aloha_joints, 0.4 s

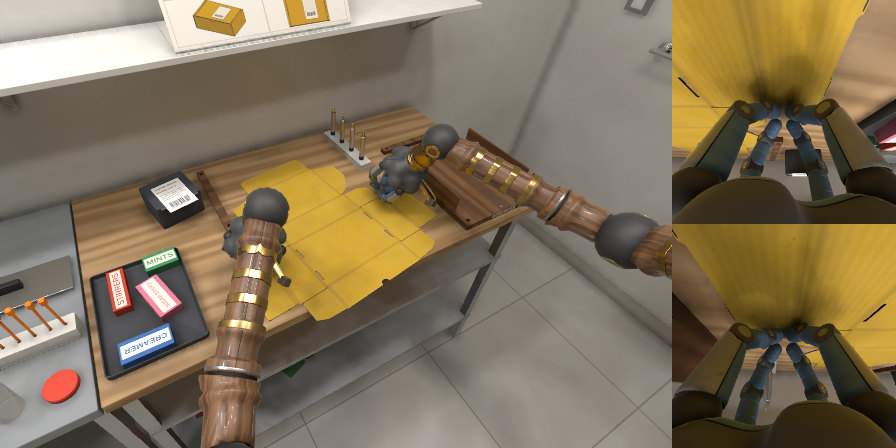R joints 33 53 -62 73 36 -70 -26, 943 -227 872, 53 8 -85, 48 79 37, 14, tips 0 -16 177, 17 0 178, 0 18 179, -18 0 179. L joints 32 49 -62 84 27 -87 -3, 872 210 871, 42 7 -90, -75 59 -30, 14, tips 0 15 177, 17 -1 178, 0 -18 178, -19 0 179. Torso joints 345. Base. Camera 263 338 1607, 60 -36 -72, -49 -87 3
[0.556, 0.856, -1.085, 1.459, 0.466, -1.520, -0.058, 0.07, 0.000, 0.015, 0.177, 0.017, -0.001, 0.178, 0.000, -0.018, 0.178, -0.019, 0.000, 0.179, 0.572, 0.924, -1.090, 1.282, 0.621, -1.219, -0.453, 0.07, 0.000, -0.016, 0.177, 0.017, 0.000, 0.178, 0.000, 0.018, 0.179, -0.018, 0.000, 0.179, 0.345, 0.000, 0.000, 0.000]

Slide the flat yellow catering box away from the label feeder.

[0.665, 0.787, -1.131, 1.610, 0.466, -1.565, -0.122, 0.12, 0.000, 0.026, 0.183, 0.023, 0.002, 0.181, 0.000, -0.018, 0.178, -0.019, 0.000, 0.178, 0.668, 0.846, -1.147, 1.505, 0.569, -1.397, -0.322, 0.13, 0.000, -0.026, 0.183, 0.023, -0.002, 0.181, 0.000, 0.019, 0.179, -0.019, 0.000, 0.179, 0.345, 0.000, 0.000, 0.000]
